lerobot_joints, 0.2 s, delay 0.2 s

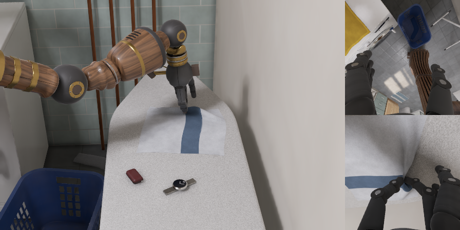R joints 52 10 48 -1 -97 -45, 721 -374 913, 5 -13 -99, 79 61 -4, 0, tips 0 -5 145, 23 78 145, 0 11 147, -23 77 145. L joints -10 141 121 -47 57 -68, 436 370 1168, 0 0 -100, 0 -100 0, 126, tips 0 76 145, 23 -74 147, 0 -74 147, -23 -74 147. Torso joints 788. Camera -301 -1264 1755, 62 57 -54, 67 -74 -1
{"right_j1.pos": 52.5, "right_j2.pos": 10.1, "right_j3.pos": 48.1, "right_j4.pos": -1.0, "right_j5.pos": -96.8, "right_j6.pos": -45.4, "right_grip.pos": 0, "right_thumb_x.pos": 0.0, "right_thumb_y.pos": -5.1, "right_thumb_z.pos": 145.4, "right_index_x.pos": 23.0, "right_index_y.pos": 77.6, "right_index_z.pos": 144.9, "right_middle_x.pos": 0.0, "right_middle_y.pos": 10.8, "right_middle_z.pos": 147.1, "right_ring_x.pos": -23.0, "right_ring_y.pos": 77.2, "right_ring_z.pos": 145.1, "left_j1.pos": -10.1, "left_j2.pos": 141.0, "left_j3.pos": 120.6, "left_j4.pos": -47.4, "left_j5.pos": 57.3, "left_j6.pos": -67.6, "left_grip.pos": 100, "left_thumb_x.pos": 0.0, "left_thumb_y.pos": 75.7, "left_thumb_z.pos": 144.9, "left_index_x.pos": 23.0, "left_index_y.pos": -74.1, "left_index_z.pos": 146.5, "left_middle_x.pos": 0.0, "left_middle_y.pos": -74.1, "left_middle_z.pos": 146.5, "left_ring_x.pos": -23.0, "left_ring_y.pos": -74.1, "left_ring_z.pos": 146.5, "t1.pos": 787.7}

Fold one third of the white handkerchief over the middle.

{"right_j1.pos": 47.9, "right_j2.pos": 12.7, "right_j3.pos": 56.3, "right_j4.pos": 1.4, "right_j5.pos": -100.6, "right_j6.pos": -46.4, "right_grip.pos": 0, "right_thumb_x.pos": 0.0, "right_thumb_y.pos": 6.3, "right_thumb_z.pos": 140.0, "right_index_x.pos": 23.0, "right_index_y.pos": 77.4, "right_index_z.pos": 145.0, "right_middle_x.pos": 0.0, "right_middle_y.pos": -6.4, "right_middle_z.pos": 139.9, "right_ring_x.pos": -23.0, "right_ring_y.pos": 78.0, "right_ring_z.pos": 145.2, "left_j1.pos": -10.5, "left_j2.pos": 141.1, "left_j3.pos": 120.2, "left_j4.pos": -47.2, "left_j5.pos": 57.2, "left_j6.pos": -67.8, "left_grip.pos": 100, "left_thumb_x.pos": 0.0, "left_thumb_y.pos": 75.7, "left_thumb_z.pos": 144.9, "left_index_x.pos": 23.0, "left_index_y.pos": -74.1, "left_index_z.pos": 146.5, "left_middle_x.pos": 0.0, "left_middle_y.pos": -74.1, "left_middle_z.pos": 146.5, "left_ring_x.pos": -23.0, "left_ring_y.pos": -74.1, "left_ring_z.pos": 146.5, "t1.pos": 787.7}
